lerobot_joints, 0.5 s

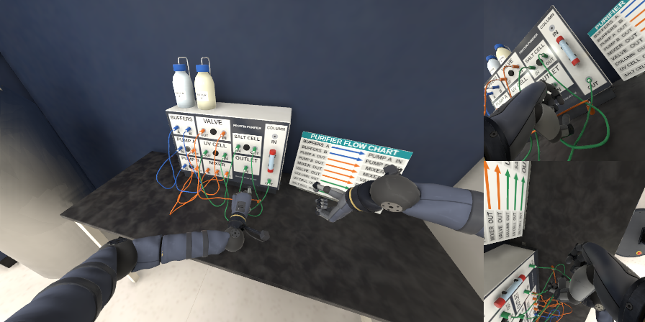R joints 110 68 -115 126 -106 49 17, 528 -202 234, 71 63 -30, -11 -32 -94, 20, tips 17 22 106, 17 72 108, 6 43 74, -10 40 65, -21 39 60. L joints 50 22 -87 89 -42 -63 104, 640 10 76, 77 -12 -63, -62 6 -78, 12, tips 18 -28 106, 18 -66 107, 6 -43 74, -10 -40 66, -21 -39 60. Torso joints 715. Base. Head 4 34. Camera 139 6 624, 82 6 -56, 7 -100 0
{"right_j1.pos": 110.4, "right_j2.pos": 68.4, "right_j3.pos": -114.6, "right_j4.pos": 126.3, "right_j5.pos": -106.4, "right_j6.pos": 48.8, "right_j7.pos": 17.0, "right_grip.pos": 21, "right_thumb_x.pos": 16.7, "right_thumb_y.pos": 22.2, "right_thumb_z.pos": 106.4, "right_index_x.pos": 16.6, "right_index_y.pos": 71.9, "right_index_z.pos": 107.8, "right_middle_x.pos": 6.2, "right_middle_y.pos": 43.3, "right_middle_z.pos": 73.9, "right_ring_x.pos": -9.6, "right_ring_y.pos": 40.3, "right_ring_z.pos": 65.4, "right_little_x.pos": -21.4, "right_little_y.pos": 39.0, "right_little_z.pos": 60.0, "left_j1.pos": 50.0, "left_j2.pos": 22.3, "left_j3.pos": -87.1, "left_j4.pos": 89.4, "left_j5.pos": -41.7, "left_j6.pos": -62.8, "left_j7.pos": 104.3, "left_grip.pos": 12, "left_thumb_x.pos": 17.7, "left_thumb_y.pos": -28.0, "left_thumb_z.pos": 106.3, "left_index_x.pos": 17.8, "left_index_y.pos": -66.3, "left_index_z.pos": 107.2, "left_middle_x.pos": 6.4, "left_middle_y.pos": -43.4, "left_middle_z.pos": 74.0, "left_ring_x.pos": -9.8, "left_ring_y.pos": -40.0, "left_ring_z.pos": 65.8, "left_little_x.pos": -20.9, "left_little_y.pos": -39.1, "left_little_z.pos": 59.6, "t1.pos": 714.7, "forward.pos": 0.0, "left.pos": 0.0, "turn_left.pos": 0.0, "pan.pos": 3.9, "tilt.pos": 34.4}

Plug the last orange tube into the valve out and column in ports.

{"right_j1.pos": 110.4, "right_j2.pos": 68.4, "right_j3.pos": -114.6, "right_j4.pos": 126.3, "right_j5.pos": -106.4, "right_j6.pos": 48.8, "right_j7.pos": 17.0, "right_grip.pos": 21, "right_thumb_x.pos": 16.6, "right_thumb_y.pos": 22.0, "right_thumb_z.pos": 106.4, "right_index_x.pos": 16.4, "right_index_y.pos": 71.9, "right_index_z.pos": 107.7, "right_middle_x.pos": 6.1, "right_middle_y.pos": 43.7, "right_middle_z.pos": 73.8, "right_ring_x.pos": -9.6, "right_ring_y.pos": 40.2, "right_ring_z.pos": 64.9, "right_little_x.pos": -21.5, "right_little_y.pos": 39.2, "right_little_z.pos": 60.1, "left_j1.pos": 49.9, "left_j2.pos": 21.9, "left_j3.pos": -86.9, "left_j4.pos": 87.3, "left_j5.pos": -42.3, "left_j6.pos": -61.4, "left_j7.pos": 105.5, "left_grip.pos": 12, "left_thumb_x.pos": 17.0, "left_thumb_y.pos": -28.6, "left_thumb_z.pos": 105.8, "left_index_x.pos": 17.8, "left_index_y.pos": -65.6, "left_index_z.pos": 107.4, "left_middle_x.pos": 6.4, "left_middle_y.pos": -44.0, "left_middle_z.pos": 74.6, "left_ring_x.pos": -9.8, "left_ring_y.pos": -40.0, "left_ring_z.pos": 65.7, "left_little_x.pos": -21.1, "left_little_y.pos": -39.3, "left_little_z.pos": 58.9, "t1.pos": 714.7, "forward.pos": -0.1, "left.pos": 0.0, "turn_left.pos": 0.0, "pan.pos": 3.8, "tilt.pos": 34.5}
